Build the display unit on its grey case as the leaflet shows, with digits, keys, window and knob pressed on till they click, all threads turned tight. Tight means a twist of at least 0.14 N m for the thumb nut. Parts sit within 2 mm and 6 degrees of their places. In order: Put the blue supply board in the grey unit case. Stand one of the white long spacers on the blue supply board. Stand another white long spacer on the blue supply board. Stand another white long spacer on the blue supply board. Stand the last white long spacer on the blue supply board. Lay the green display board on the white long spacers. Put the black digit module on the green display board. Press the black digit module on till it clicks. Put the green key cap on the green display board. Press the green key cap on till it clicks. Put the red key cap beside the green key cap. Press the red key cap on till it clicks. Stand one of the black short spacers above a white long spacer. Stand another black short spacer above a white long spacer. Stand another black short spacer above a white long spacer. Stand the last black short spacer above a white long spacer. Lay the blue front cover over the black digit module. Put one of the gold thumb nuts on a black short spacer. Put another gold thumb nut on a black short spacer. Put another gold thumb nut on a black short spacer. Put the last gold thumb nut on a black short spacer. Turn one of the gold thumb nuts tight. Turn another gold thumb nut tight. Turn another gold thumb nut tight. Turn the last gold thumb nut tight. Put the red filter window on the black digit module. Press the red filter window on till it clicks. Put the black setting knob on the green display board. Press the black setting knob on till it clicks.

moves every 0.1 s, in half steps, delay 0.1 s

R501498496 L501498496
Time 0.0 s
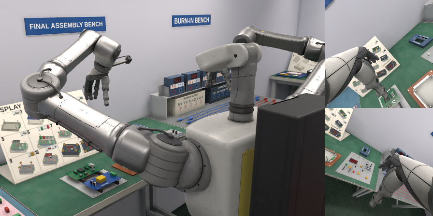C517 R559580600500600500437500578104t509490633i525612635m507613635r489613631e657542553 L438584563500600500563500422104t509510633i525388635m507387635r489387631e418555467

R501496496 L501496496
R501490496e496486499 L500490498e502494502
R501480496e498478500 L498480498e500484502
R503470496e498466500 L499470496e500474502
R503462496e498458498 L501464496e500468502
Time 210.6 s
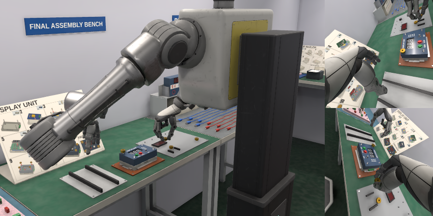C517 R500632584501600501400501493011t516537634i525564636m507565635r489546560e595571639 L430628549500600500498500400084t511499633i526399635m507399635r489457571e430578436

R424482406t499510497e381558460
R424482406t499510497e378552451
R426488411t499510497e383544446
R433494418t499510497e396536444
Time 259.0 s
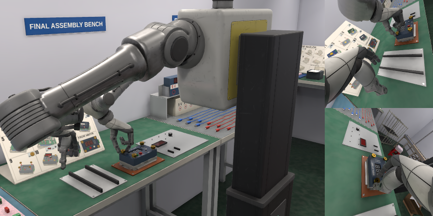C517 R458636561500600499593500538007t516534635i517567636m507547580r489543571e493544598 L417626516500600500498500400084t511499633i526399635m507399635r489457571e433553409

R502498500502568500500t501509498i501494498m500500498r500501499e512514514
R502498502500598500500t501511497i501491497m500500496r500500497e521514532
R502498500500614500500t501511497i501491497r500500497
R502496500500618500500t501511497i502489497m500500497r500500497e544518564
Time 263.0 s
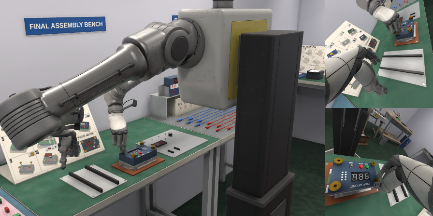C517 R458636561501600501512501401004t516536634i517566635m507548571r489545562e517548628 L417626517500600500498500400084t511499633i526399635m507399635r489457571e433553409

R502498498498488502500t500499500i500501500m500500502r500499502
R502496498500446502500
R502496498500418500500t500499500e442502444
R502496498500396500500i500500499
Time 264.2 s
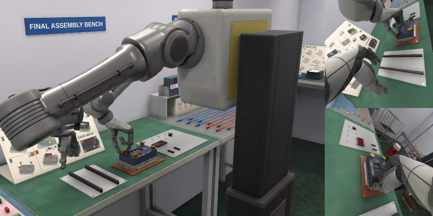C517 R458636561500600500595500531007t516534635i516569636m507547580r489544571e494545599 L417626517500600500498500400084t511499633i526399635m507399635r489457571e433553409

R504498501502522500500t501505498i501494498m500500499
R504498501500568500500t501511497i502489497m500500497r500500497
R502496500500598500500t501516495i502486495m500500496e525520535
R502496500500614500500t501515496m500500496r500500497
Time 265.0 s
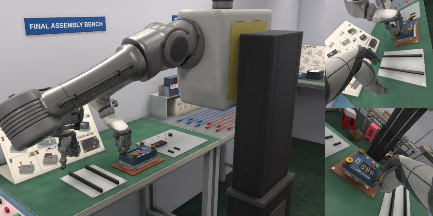C517 R458636561500600501573501432004t516536634i517566635m507547574r489544565e503549612 L417626517500600500498500400084t511499633i526399635m507399635r489457571e433553409

R502496500498602502500t501514496m500500497r500501497
R502496498498584502500t501514496m500500497r500501497e558498556
R502498498498562502500t501511497i502490497
R502496498498524502500t500504499i500497499m500500501r500500501
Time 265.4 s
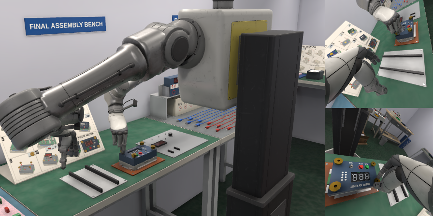C517 R458636561500600501516501401004t516536634i517565635m507547570r489545562e516549627 L417626517500600500498500400084t511499633i526399635m507399635r489457571e433553408

R502496498498488502500t500501500i500501500m500500502
R502496498500448500500t500500499
R502496500500416500500t500500499i500501500e441502442
R502496498500396500500i500501500
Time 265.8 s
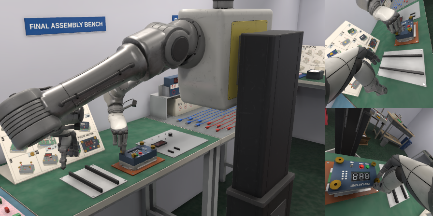C517 R458636561500600500532500405007t516534634i517568635m507547572r489545563e516549626 L417626517500600500498500400084t511499633i526399635m507399635r489457571e433553409

R502496498500386500500t500498500i500503500e421494412
R504498501502380500500
R506498501502376500500i500501500m500500501r500499501e432488410
R506498501502374498500t500498500m500499503r500499504
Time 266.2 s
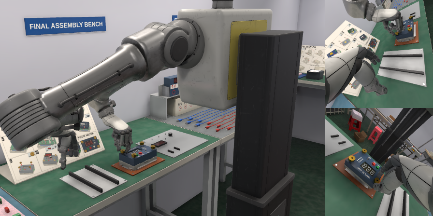C517 R458636561499600499590501457010t516532634i517570635m507547572r489545563e502548611 L417626517500600500498500400084t511499633i526399635m507399635r489457571e433553409

R504498501502380498500t500501500i499499500m499500508r500499508e455482430
R504500501502400498500t501504500i500496500
R502498500504430501500i500495500
R504498501502476500500t500499500i500495500
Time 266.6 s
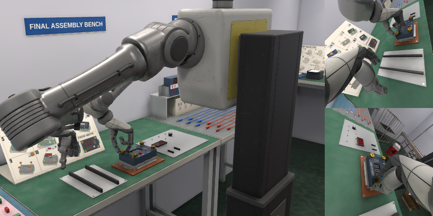C517 R458636561500600499595500531008t516533634i517568636m507547579r489544571e494545599 L417626516500600500498500400084t511499633i526399635m507399635r489457571e433553409

R504498503502522500500t500502499i500497499
R502498502500568500500t500508498i501492497m500500498r500500498e512512516
R502498500500600500500t501514496i502488496m500500496r500500497
R502498500500614500500t501514496i502488496r500500497
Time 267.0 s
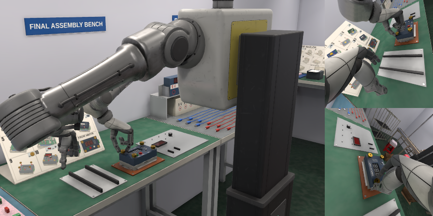C517 R458636562500600500600500507005t516535634i517566635m507547579r489544570e494546599 L417626517500600500498500400084t511499633i526399635m507399635r489457571e433553409

R502498500500616500500t501513496i502488496m500500497r500500497e546516564
R502496500498616502500t501513496m500500497r500500497
R502496500498616502500t501513496m500500497r500500497e564508581
R502496500498612502500t501513496m500500497r500501497
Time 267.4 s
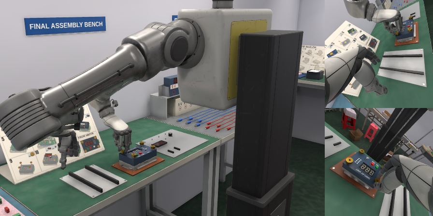C517 R458636561500600501573501432004t516536634i517565635m507547575r489544566e503549612 L417626517500600500498500400084t511499633i526399635m507399635r489457571e433553409

R502498498498602502500t501512497m500500497r500501497
R502498500498584502500t501512497m500500497r500501497e558498556
R502498500498564502500t501513496m500500497
R502498500498536502500t501513496m500500497r500501498
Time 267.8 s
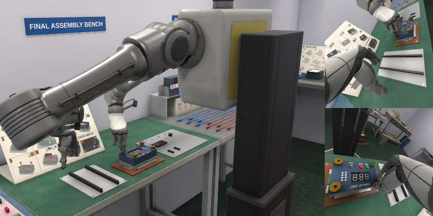C517 R458636561501600501515501401004t516536634i517565635m507548571r489545562e516549627 L417626517500600500498500400084t511499633i526399635m507399635r489457571e433553409

Rt501512496m500501498
Rt501513496m500501498r500501499
Rt501513496
Rt501513496
R502498498500498500500t500509497i501491497
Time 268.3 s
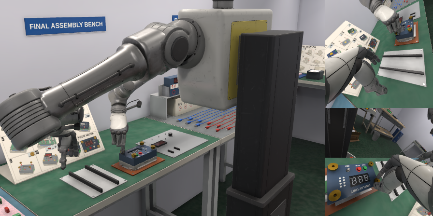C517 R458636561500600500505500400005t516536634i517565635m507549567r489546560e519549630 L417626517500600500498500400084t511499633i526399635m507399635r489457571e433553409

R502498498500488500500t500503499i500497499
R502496498500470500500t500499500i500501500
R502496500500442500500
R502496500502414500500i500501500e441500442
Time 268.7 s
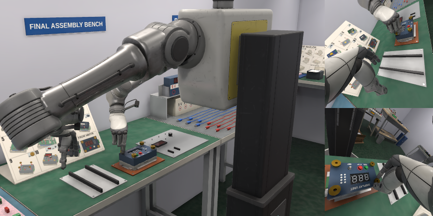C517 R458636561500600500519500402008t516534634i517567635m507549567r489546560e518549628 L417626517500600500498500400084t511499633i526399635m507399635r489457571e433553409

R502496498502394500500t500499500
R502496498500386500500t500498500i500501500e421492412
R504498501500380498500
R506498501502378498500m500500502r500499501e434486410
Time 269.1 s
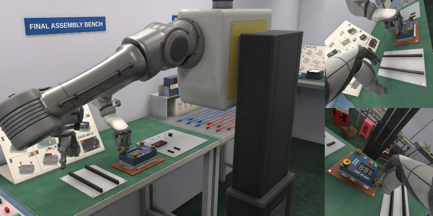C517 R458636561499600499580500440010t516533634i517568635m507549567r489546560e505549615 L416626517500600500498500400084t511499633i526399635m507399635r489457571e433553409

R504500501504376501500t500499500i500501500m500498503r500498504
R504500501502382500500t500501500i499498500m500499512r500497511e458482434
R504500501502404498500t501504500i500495500m500499511
R504498501502434500500r500500506
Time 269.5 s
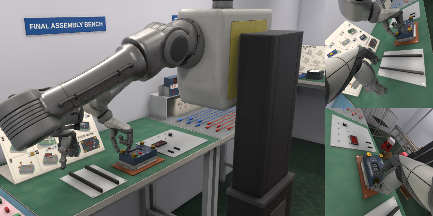C517 R458636561500600499598500520009t516532634i516569636m507546576r489543568e495546601 L417626517500600500498500400084t511499633i526399635m507399635r489457571e433553409

R504498501502482500500t500499500
R504498503502526500500t500504499i501494498r500500499
R502498502502572500500t501511497i502490496m500500497r500500497e512514516
R502498500500602500500t501515496i502487496r500500497
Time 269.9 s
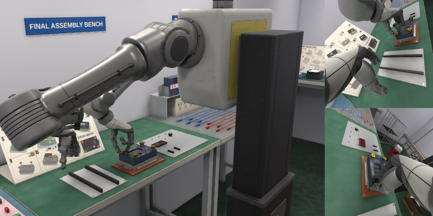C517 R458636561500600500597500524007t516533634i517565635m507547580r489543571e493545598 L417626517500600500498500400084t511499633i526399635m507399635r489457571e433553409

R502498500500616500500t501514496i502488496m500500496r500500497e536518553
R502498500498618500500t501513496i502487496m500500497r500500497
R502498500498616502500t501513496m500500497r500500497e556512576
R502498500498616502500t501512496m500500497r500500497
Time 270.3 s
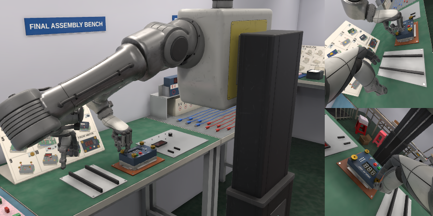C517 R458636561500600501584500446004t516535634i517565635m507547575r489543566e500548609 L417626517500600500498500400084t511499633i526399635m507399635r489457571e433553409

R502496500498610500500t501512496m500500497r500501497e570504579
R502498500498602500500t501512496m500500497r500501497
R502498500498582502500t501513496m500500497r500501497
R504498501498560502500t501509498i501491497r500500499
